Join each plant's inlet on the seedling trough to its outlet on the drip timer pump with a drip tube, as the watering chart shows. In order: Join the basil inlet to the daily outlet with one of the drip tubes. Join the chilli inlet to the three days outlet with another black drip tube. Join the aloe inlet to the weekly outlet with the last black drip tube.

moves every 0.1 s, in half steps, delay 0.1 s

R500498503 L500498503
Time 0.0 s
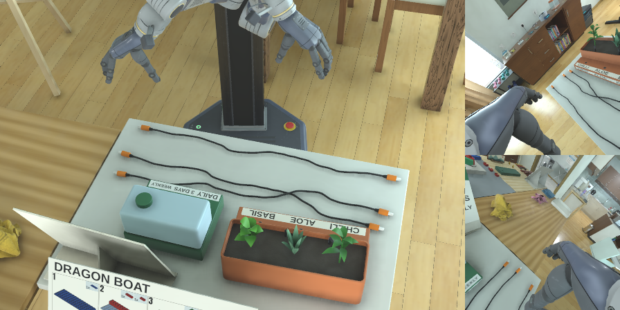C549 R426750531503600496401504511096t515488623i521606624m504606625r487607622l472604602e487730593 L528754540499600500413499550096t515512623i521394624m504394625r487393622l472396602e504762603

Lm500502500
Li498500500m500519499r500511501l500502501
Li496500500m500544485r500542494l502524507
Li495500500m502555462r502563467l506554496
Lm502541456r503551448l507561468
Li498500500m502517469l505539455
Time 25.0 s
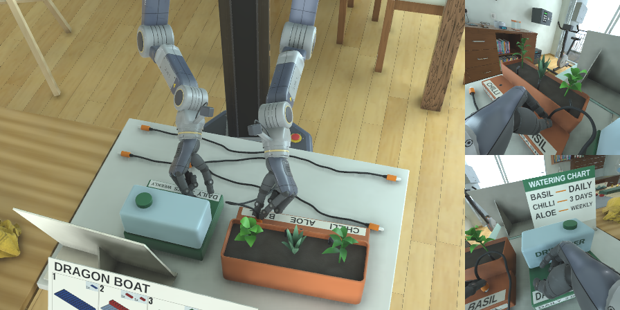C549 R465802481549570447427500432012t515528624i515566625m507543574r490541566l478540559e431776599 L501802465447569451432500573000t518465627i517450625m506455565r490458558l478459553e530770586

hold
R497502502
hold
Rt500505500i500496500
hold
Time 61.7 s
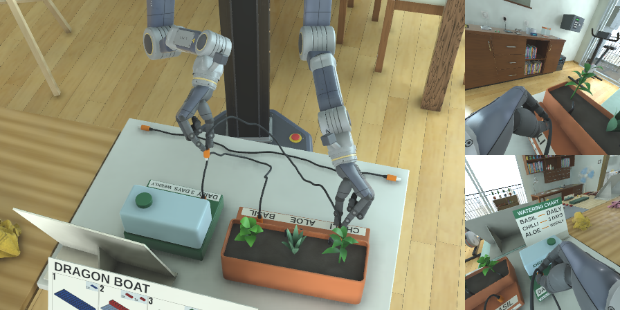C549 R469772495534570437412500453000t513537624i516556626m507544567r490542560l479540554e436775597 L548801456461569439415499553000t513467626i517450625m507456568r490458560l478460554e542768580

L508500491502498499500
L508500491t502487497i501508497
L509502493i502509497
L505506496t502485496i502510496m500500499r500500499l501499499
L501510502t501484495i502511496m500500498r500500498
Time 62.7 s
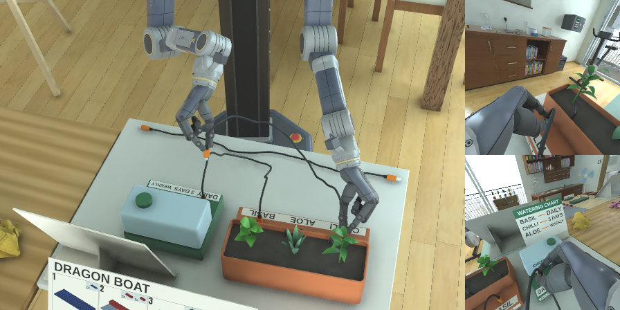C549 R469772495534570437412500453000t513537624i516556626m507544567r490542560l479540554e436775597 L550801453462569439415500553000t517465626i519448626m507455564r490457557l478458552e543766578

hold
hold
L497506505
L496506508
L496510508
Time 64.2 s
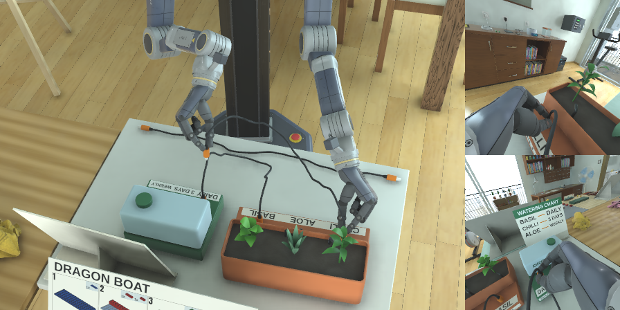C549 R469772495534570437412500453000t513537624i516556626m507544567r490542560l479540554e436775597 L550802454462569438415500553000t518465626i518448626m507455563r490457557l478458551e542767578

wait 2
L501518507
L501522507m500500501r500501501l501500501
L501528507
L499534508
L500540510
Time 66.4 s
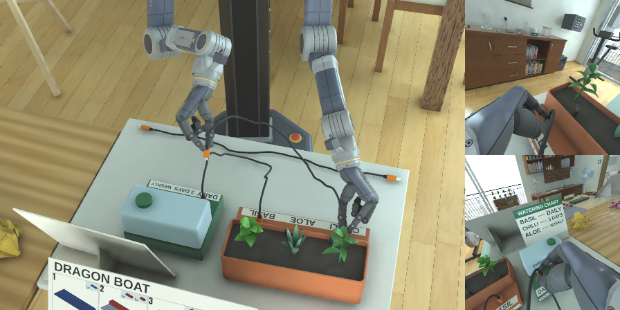C549 R469772495534570437412500453000t513537624i516556626m507544567r490542560l479540554e436775596 L550803454462570439415500553001t517467625i516445626m507457571r490460562l479461556e542767578

L488490494t498506499i499492499r500499503l500500502
L487486493t499502500
Li500500501
Lt500499500
Li500501500
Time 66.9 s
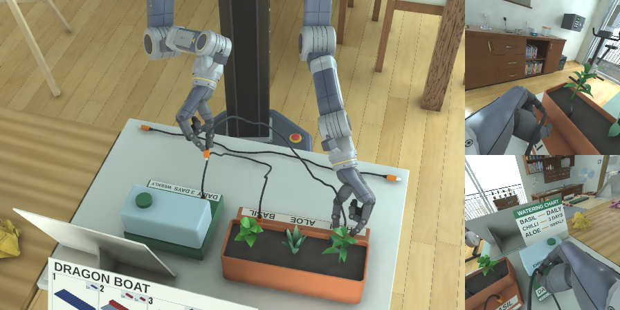C549 R469772495534570437412500453000t513537624i516556626m507544567r490542560l479540554e436775597 L548801453462570439415500553014t515473625i515433626m507456574r490459566l479461559e542766577

Lt500494500i500505500
Lt500495500i500505500
Li500505500
Lt500496500i500506500
Lt500496500i501505500
Lt500496500i501506500
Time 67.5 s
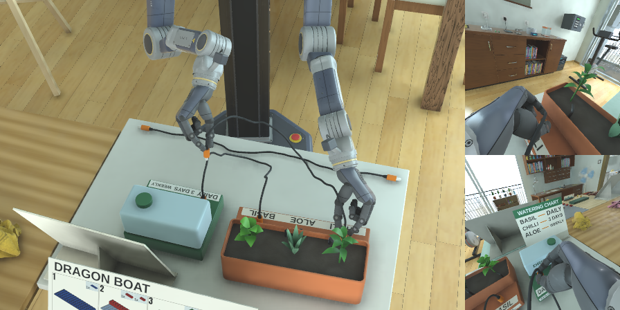C549 R469772495534570437412500453000t513537624i516556626m507544567r490542560l479540554e436775597 L548801453462570439415500553005t515467624i515439626m507456574r490459566l479461559e542766577

Lt500495500i501506500
Lt500495500i500506500
Lt500497500i500505500
Lt500494498i501507498
Lt500492498i501509498m500501497r500500497l500500498
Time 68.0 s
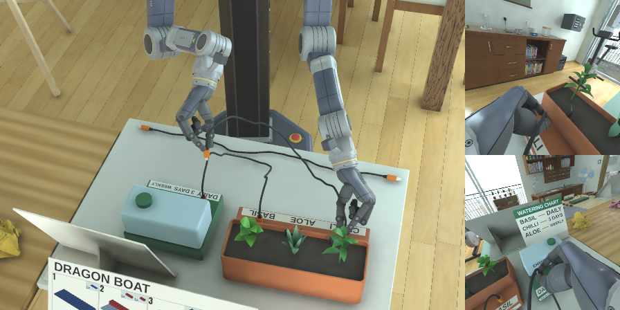C549 R469772495534570437412500453000t513537624i516556626m507544567r490542560l479540554e436775597 L548801453462570439415500553000t515463625i516446626m507456574r490459566l479461559e542766577

Lm500500497
L499500506m500500497l501500497
L501502507i501507498m500500497r500500497
L502506509m500500497l500499498
L501512507t500492497m500500497l500499498
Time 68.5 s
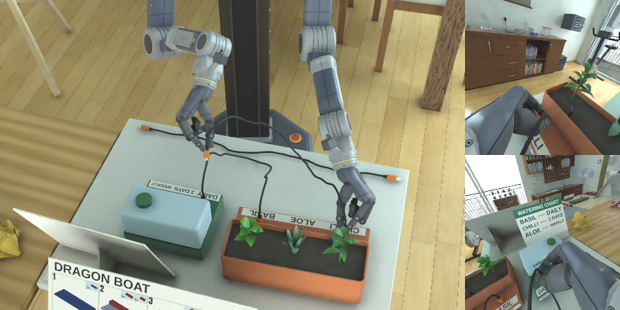C549 R469772495534570437412500453000t513537624i516556626m507544567r490542560l479540554e436775597 L548801453462570439415500553000t515462625i516447626m507456570r491460562l479461556e542766578

L501518507t500490497i501509497m500500497r499499498
L501526507i501509497l500499498
L502532509t500489497i502510497m500500497r500499498
L503536510r500499497l500499498
L501540512504500499500t499489496m500499498l500499498
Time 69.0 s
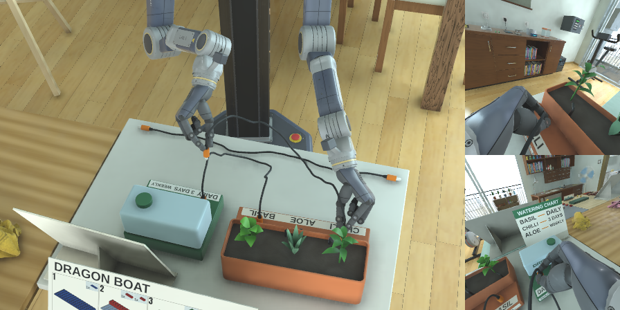C549 R469772495534570437412500453000t513537624i516556626m507544567r490542560l479540554e436775597 L548802453462568438415501553000t517462625i517449625m507456566r490459559l478459554e542767578

L501544512m500499498
L501546512
Li500509497r500499499l500500499
hold
hold
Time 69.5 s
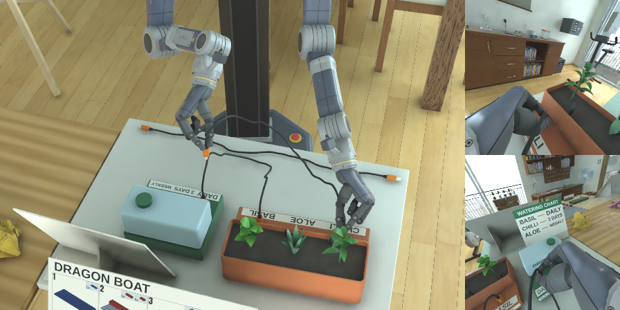C549 R468772495534569437412500453000t513537624i516556626m507544567r490542560l479540554e436775596 L548803453462567436415502553000t519462625i518450625m507455563r490458557l478458552e542767578

hold
hold
L500524510t497487497i501508497
L500508503
L500502500
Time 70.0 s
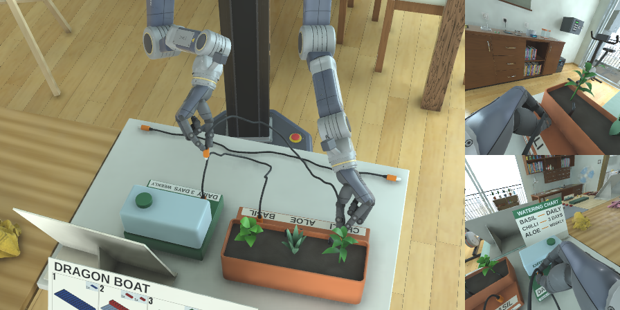C549 R469772495534570437412500453000t513537624i516556626m507544567r490542560l479540554e436775596 L548803453462568438415501553000t518462625i517451625m507455563r490457556l478458551e542767578

L500500503t498487496
L499500506t498492497i501503499m500501502r500501502l500501501
L499498506t498502499i499492501m500501506r500502506l501501503
Lt498509499i498484501m500503508r500502505l501503506
Lt498510499i498483500m500501508r500501507l501502507
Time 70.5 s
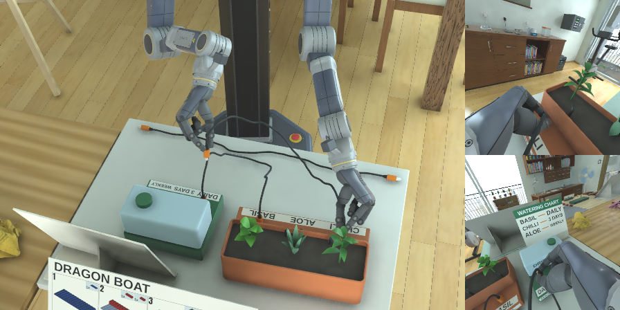C549 R469772495534570437412500453000t513537624i516556626m507544567r490542560l479540554e436775597 L548802453462569439415500553000t517463625i517449626m507456567r490459560l478459553e542766577

Lt498510499i498484497m500500506
Lt499504500i499494499m500500502r500501503
Li500499500m499499501r500500502
Li500502501
Lt500499500m500499501
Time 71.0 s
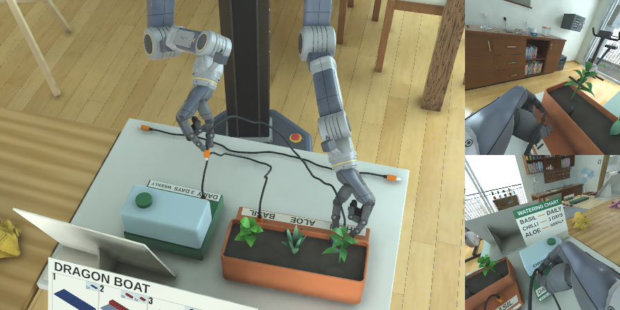C549 R469772495534570437412500453000t513537624i516556626m507544567r490542560l479540554e436775597 L548802453462570439415500553013t515473624i515433625m506457574r490460566l479461559e542766577

hold
L502494506
L501490512
hold
hold
hold
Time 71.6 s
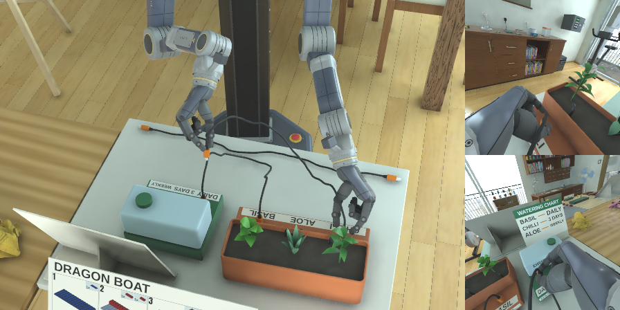C549 R469772495534570437412500453000t513537624i516556626m507544567r490542560l479540554e436775597 L548801454462570439415500553012t515472624i515434625m507456574r490460566l479461559e542767579

Lt500495500i500505500
hold
Lt500495500i500505500
Lt500495500i501505500
Lt500496500i501505500
Lt500496500i501505500
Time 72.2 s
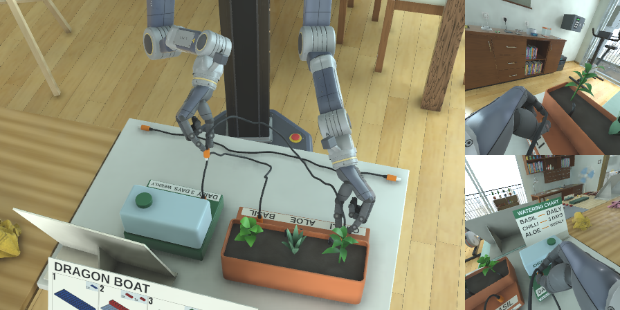C549 R469772495534570437412500453000t513537624i516556626m507544567r490542560l479540554e436775597 L548801454462570439415500553002t515466624i516440626m507456574r490460566l479461559e542767579

Lt500495500i500505500
Lt500495500i500505500
Lt500498499i500503499
Lt501491497i502509497m500500498r500500498l500500499
Lt501488496i502512496m500500497r500500497l501500497
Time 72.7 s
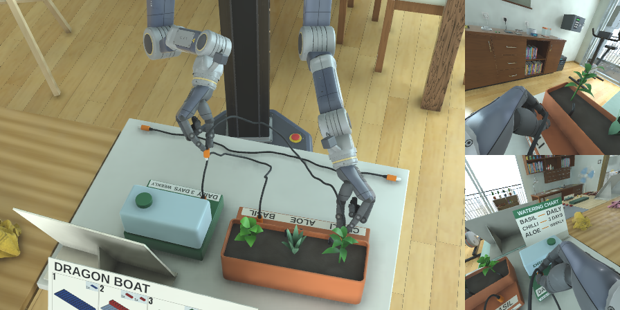C549 R469772495534570437412500453000t513537624i516556626m507544567r490542560l479540554e436775597 L549801454462570439415500553000t515463625i516444626m507456574r490460566l479461559e542767579

Lm500500497
L501500502m500500497r500500497l501499497
L500502500m500500497r500500497l500500497
L500506500m500500497
L501512502m500500497r500500497l500500498
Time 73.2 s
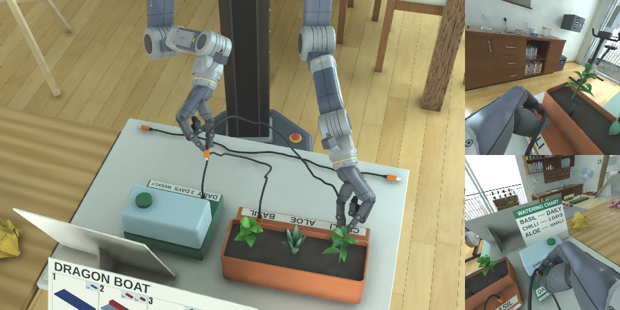C549 R469772495534570437412500453000t513537624i516556626m507544567r490542560l479540554e436775597 L549801454462569439415500553000t515463625i516445626m507456569r490460561l479461555e542767578

L502518503
L502526506m500500497r500499497l500499498
L501532507
L501534507m500500497r499499498
L502540509
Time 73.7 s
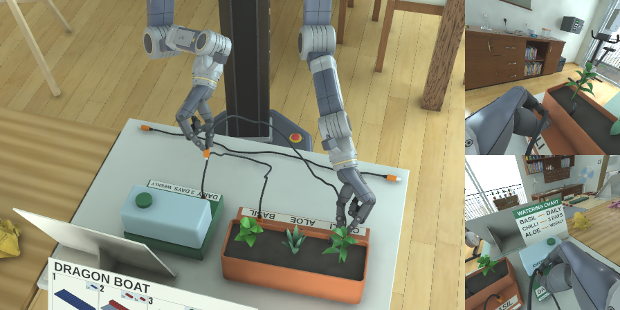C549 R469772495534569437412500453000t513537624i516556626m507544567r490542560l479540554e436775597 L549803454462568437415501553000t517463625i517446626m507456565r491459558l479460552e542767578

L500544510m500499498r499499498l500499499
L500544510
hold
hold
hold
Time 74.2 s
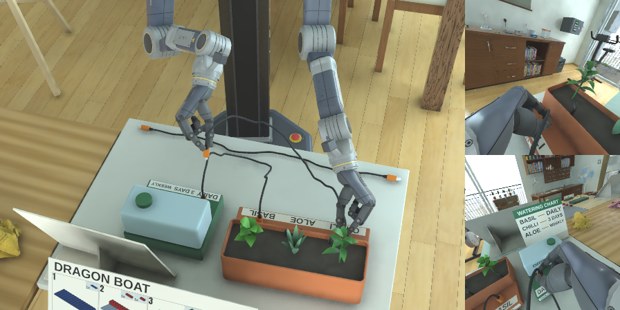C549 R468772495534570437412500453000t513537624i516556626m507544567r490542560l479540554e436775596 L549804453462567437415502553000t519463625i517446626m507455563r490458556l478459551e542767578

hold
hold
hold
L501518507
L501504502
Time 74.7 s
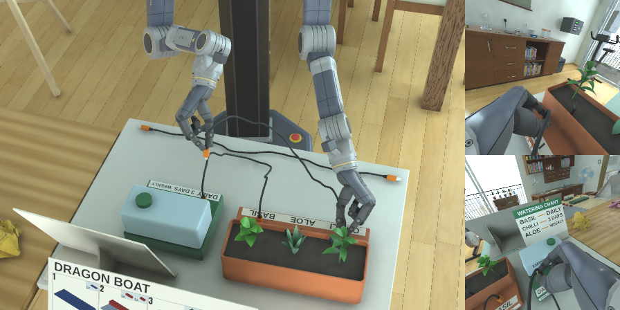C549 R468772495534569437412500453000t513537624i516556626m507544567r490542560l479540554e436775596 L549804453462568437415502553000t519463625i517446626m507455563r490458556l478459551e542767578

L500498500
L500494503r500499500l500499500
L501494504t499493498i501505498m500500502r500500501l500500501
L501494504t499502499i500496499m500500504r500501506l501501505
Lt498509499i499489499m500501509l501502507
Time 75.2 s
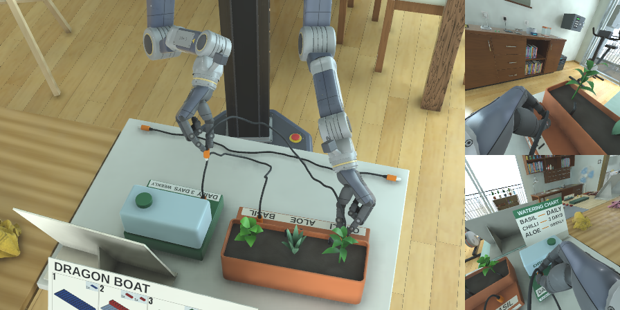C549 R469772494534570437412500453000t513537624i516556626m507544567r490542560l479540554e436775596 L549803453462570439415500553000t517463625i516445626m507455564r490458557l478459551e542767578

Lt498509500i498489500m500501505r500501508l501502506
L501496502t499508500i499491500m500500503l500501504
Lt500503500i500497500m500500502r500501503
hold
Lm499500502
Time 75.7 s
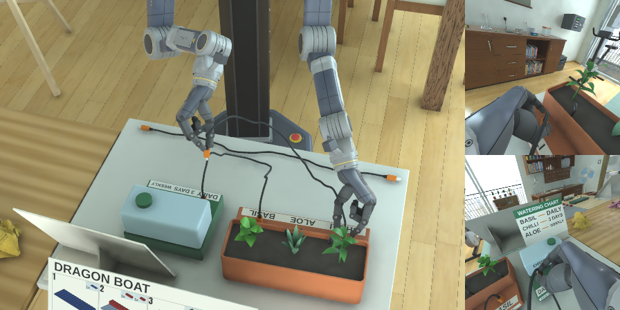C549 R469772495534570437412500453000t513537624i516556626m507544567r490542560l479540554e436775597 L549803453462570439415500553013t515473624i515434625m507456572r490460566l478461559e542767578

Lm499500502
L501496504
L502494506
L503492510m500500501
L507486515
R498500501 L510480520
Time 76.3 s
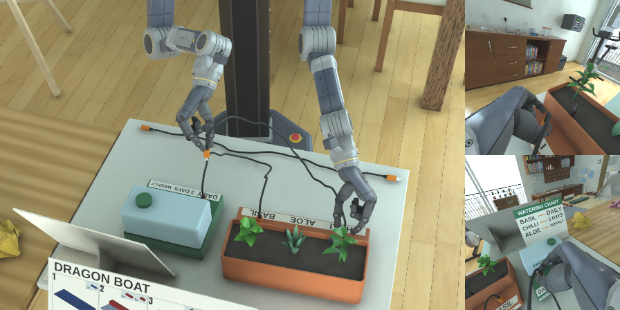C549 R469772495534570437412500453000t513537624i516556626m507544567r490542560l479540554e436775597 L550802455462570439415500553013t515473624i516434625m506456574r490460566l478461559e542767579

R496504501 L512472521496502498500
R492508503500502500500 L510462523490504497500
R485514504500504500500 L508464524483508498500
R481518502500504500500 L506470523475512497500
R478522502500506500500 L503478523472518497500
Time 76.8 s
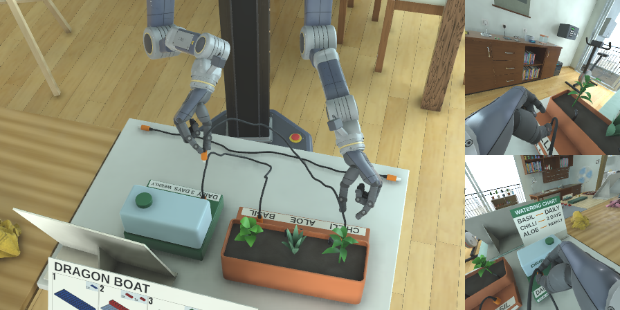C549 R466775495533570436411501455000t513537624i516556626m507544567r490542560l479540554e436776598 L552793460460564434418507556013t515473624i516434625m506456574r490460566l478461559e543772586

R476524501500506500500 L500482526472524497500
R474526503500506500500 L498480530479528499500e562512538
R475528504500506500500 L493474533490532500500e572504530
R474530503500506500500 L487466538503532500500
R472532499500508500500 L480458543514532499500
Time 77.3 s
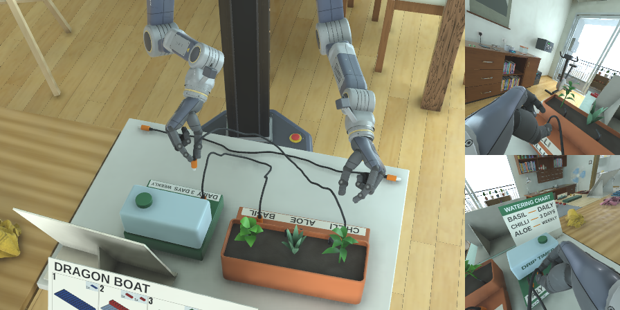C549 R460782495529570435409500460000t513537624i516556626m507544567r490542560l479540554e435777603 L551787468445554436434519572013t515473624i516434625m506456574r490460566l478461559e556776597

R467532487498508501500 L476450544522528496500
R467534477 L476448544526522495500
R471534472500504500500 L480454539526516495500
R476536473 L482462532522512496500
R484530482 L489474521515508496500
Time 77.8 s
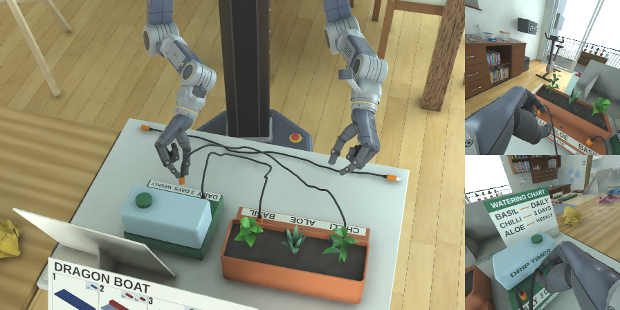C549 R452792489525570433407500464000t513537624i516556626m507544567r490542560l479540554e434778604 L545775480437566461451504587013t515473624i516434625m506456574r490460566l478461559e562775596

R492522493 L493486513509504498500
R497512500 L496492508504502499500
hold
hold
hold
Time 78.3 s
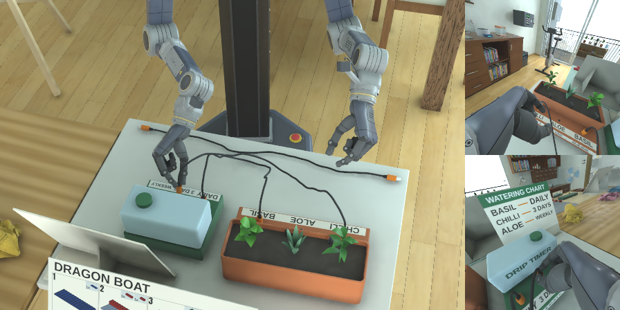C549 R450796487525570433406500465000t513537624i516556626m507544567r490542560l479540554e434777603 L544773482436570466453500588013t515473624i516434625m506456574r490460566l478461559e563773593

hold
hold
R498496501
hold
hold
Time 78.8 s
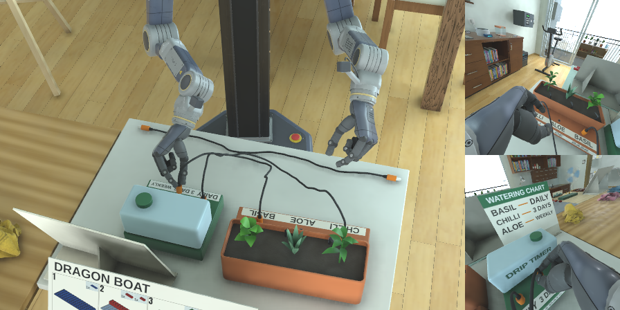C549 R450796487525570433406500465000t513537624i516556626m507544567r490542560l479540554e434777603 L544773482436570466453500588013t515473624i516434625m506456574r490460566l478461559e563773593

hold
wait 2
R501502504
R502504506
R502508506
R502510506
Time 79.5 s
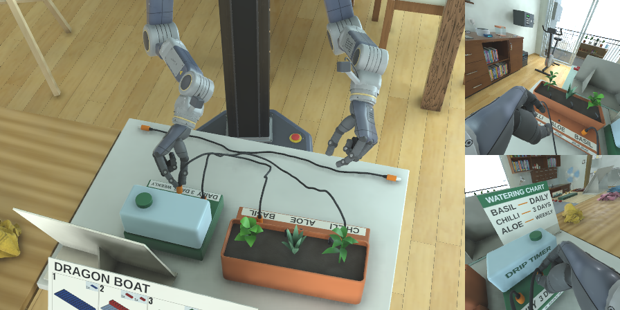C549 R450797488525570433406500465000t513537624i516556626m507544567r490542560l479540554e434778603 L544773482436570466453500588013t515473624i516434625m506456574r490460566l478461559e563773593

R501512504
R500510503
R498510501
R498510501
R498506501
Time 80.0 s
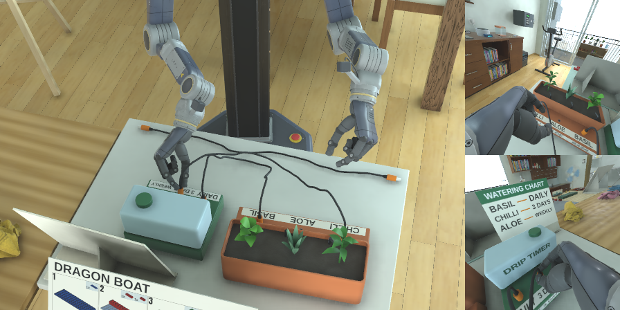C549 R451800488525570433406500465000t513537624i516556626m507544567r490542560l479540554e434778604 L544773482436570466453500588013t515473624i516434625m506456574r490460566l478461559e563773593

R497502500 L498498501
R495502497500502500500
R492504496
R494508499
R497514502
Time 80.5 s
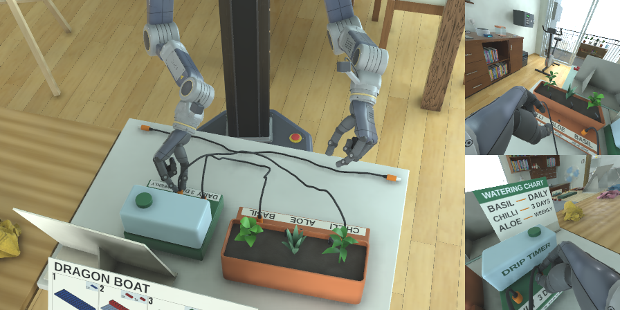C549 R450801487525570433406500465000t514537624i516556626m507544567r490542560l479540554e434778604 L544773482436570466453500588013t515473624i516434625m506456574r490460566l478461559e563773593

R498522504500500500500
R501526504t500508498i501493498
R499530506t500509498i501492498r500500499
R499534506m500501499l500501499
R499538506i501492497
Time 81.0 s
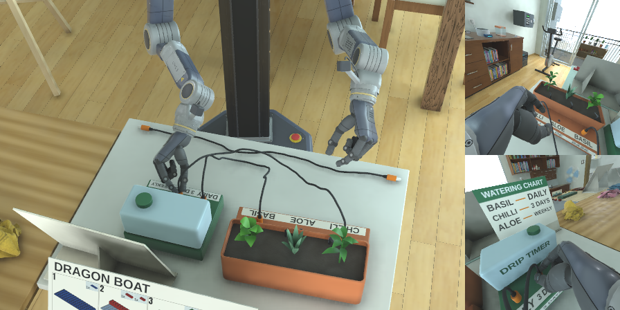C549 R450804487525569431406499465000t517538625i516556626m507544567r490542559l479540554e434778604 L544772482436569466453500588013t515473624i516434625m506456574r490460566l478461559e563773593

R499536506
R501536507
hold
hold
R500518503
R500504503
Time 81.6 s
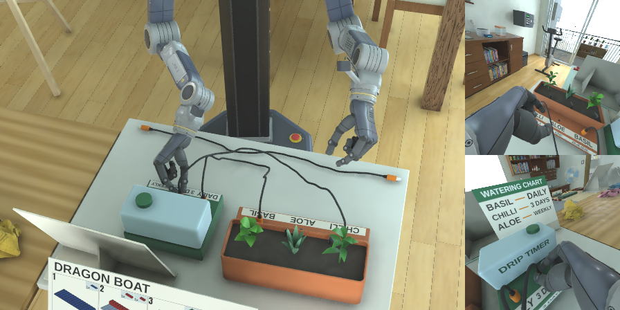C549 R450804487525568431406498465000t518537625i517556625m507545566r490542559l479541553e435778605 L544773482436569466453500588013t515473624i516434625m506456574r490460566l478461559e563773593

R500498503
R500494503
R500494503500500500500t499504498i501496499m500499501r500500501l501499501
Rt499496499i500504499m500499505r500500503l500500503
Rt499491500i499509500m500501505r500499504l500499504
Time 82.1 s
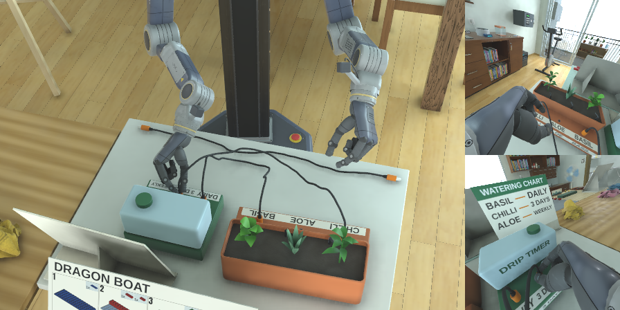C549 R450803487525570433406500465000t516537625i516556626m507544566r490542559l479541553e435778604 L544773482436570466453500588013t515473624i516434625m506456574r490460566l478461559e563773593

R500496503t500490500i499510500m500500506
Rt500493500m500499504r500500502
Ri499503500r500500502l500500502
Rr500500502
Rr500500502
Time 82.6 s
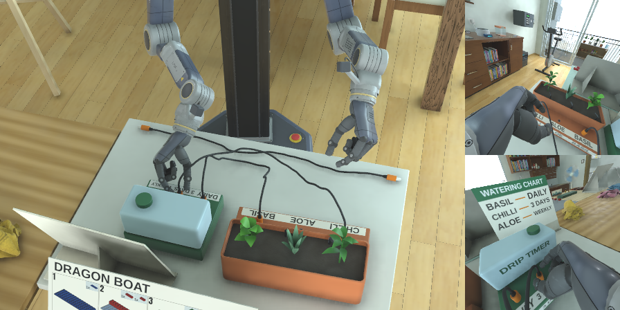C549 R450803487525569432406500465013t515527624i515566625m507543574r490541564l478540558e435778604 L544773482436570466453500588013t515473624i516434625m506456574r490460566l478461559e563773593

Rr500500502l500499501
R498498504
R496494508r500499501l501499501
R496490511
R494484518
R490478523 L502500503500502497500
R489470529502498503500 L507504505501504489500
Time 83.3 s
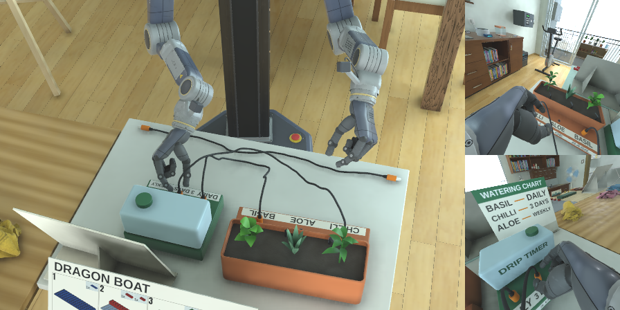C549 R449801489525569432406500465013t515527624i515566625m507543574r490540567l479539560e435779607 L544773482436570466453500588013t515473624i516434625m506456574r490460566l478461559e563773593

R491464530506496508500 L512508509504506482500
R490468536512492516500 L518514514506510472500
R488476540517488522500 L525518516506514462500
R484492545523486526500 L526522517506514459500
R482506552526484530500 L525522519508514458500
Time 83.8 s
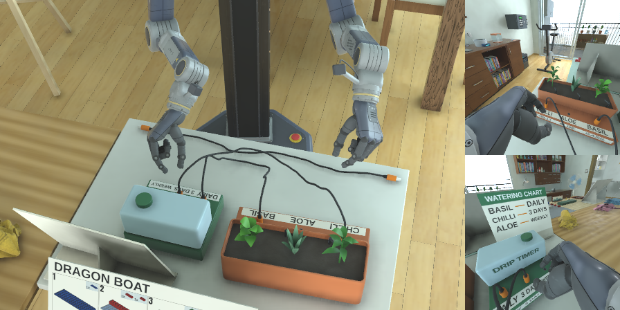C549 R446793498520577440409493459013t515527624i515566625m507543574r490540567l479539560e435780611 L549777484450583474461506592013t515473624i516434625m506456574r490460566l478461559e565772592

R479514554527480532500 L525522519506514459500e517494499
R478518556530480532500 L525522519506516459500
R479516557530480532500 L526524520505516458500
R480512556529480533500 L526528520505516458500
R485510555529480533500 L526530523505516458500
